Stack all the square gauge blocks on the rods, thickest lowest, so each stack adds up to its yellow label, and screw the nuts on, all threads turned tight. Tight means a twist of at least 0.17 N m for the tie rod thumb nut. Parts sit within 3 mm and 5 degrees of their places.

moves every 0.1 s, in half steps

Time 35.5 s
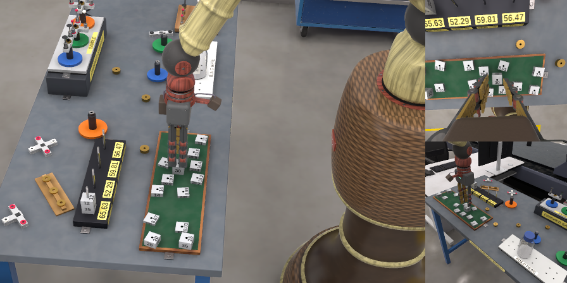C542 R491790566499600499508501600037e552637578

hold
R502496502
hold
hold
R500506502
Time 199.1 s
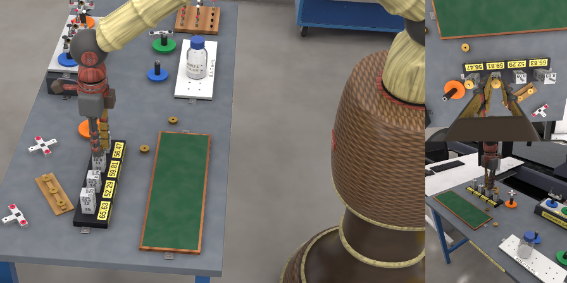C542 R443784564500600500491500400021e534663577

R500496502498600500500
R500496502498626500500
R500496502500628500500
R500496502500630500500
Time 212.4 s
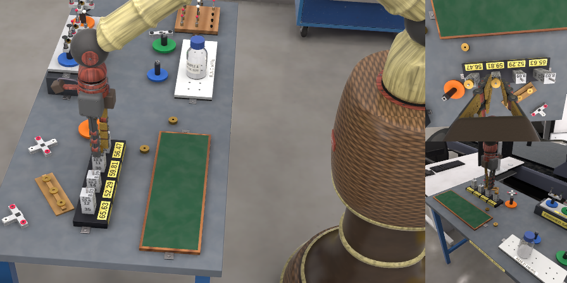C542 R442784564499600499491499400021e534663578

R502496502500600500500
R502496502500626500500
R503496504498628500500
R503496504498628500500
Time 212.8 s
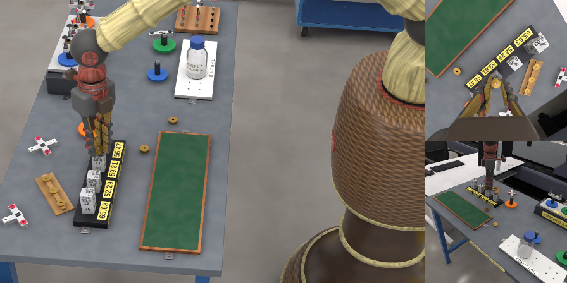C542 R442784564499600499424499435021e534663578

R503496504498628500500
R503496504498628500500
R503496504498628500500
R503496504498628500500
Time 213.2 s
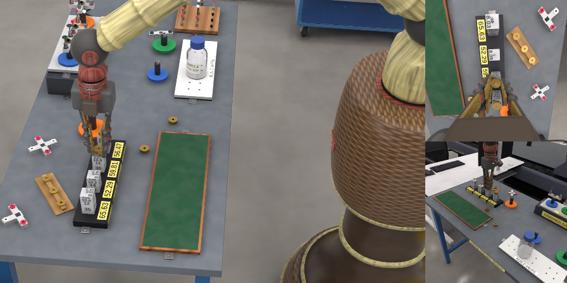C542 R442784564499600499402499519021e534662578

R503496504498628500500
R503496504498628500500
R502496502498628498500
R502496502498628498500
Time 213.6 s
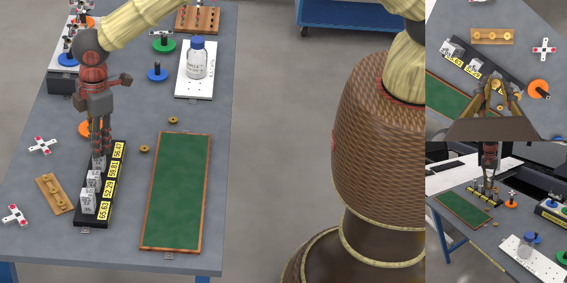C542 R442784565499600499453500588021e534662578

R502496502498628500500
R502496502498628500500
R502496502498628500500
R502496502498628500500
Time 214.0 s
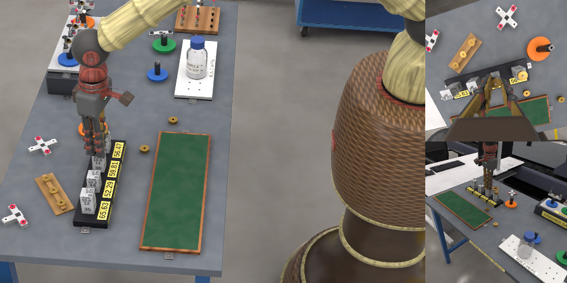C542 R443784565499600500539501592021e534662578

R502496502498628500500
R502496502498628500500
R502496502498628500500
R502496502498630502500
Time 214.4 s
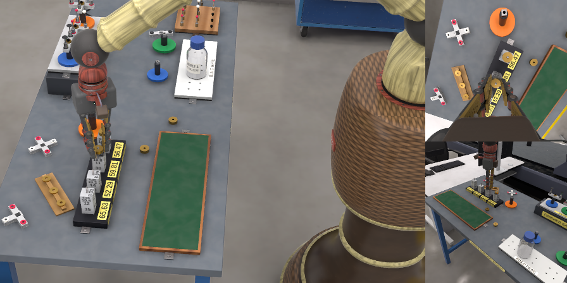C542 R443784564499600500596501527021e534663578

R502496502498630502500
R502496502498628500500
R502496502498628500510
R502496502500628500509
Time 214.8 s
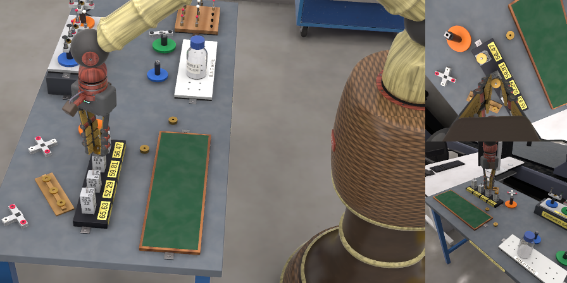C542 R443784564499600499581500441021e534663578

R502496502500620500500
R502494502500578500500
R502494502500532500500
R502496502
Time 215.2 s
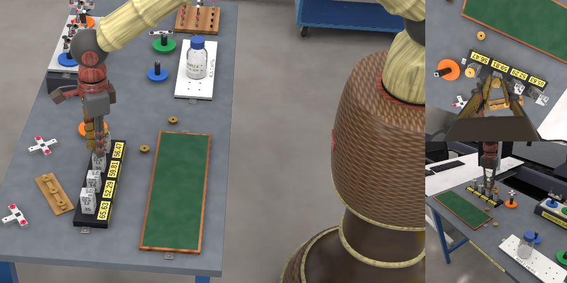C542 R442783564500600500536500407030e534663578

R502498502
hold
hold
hold
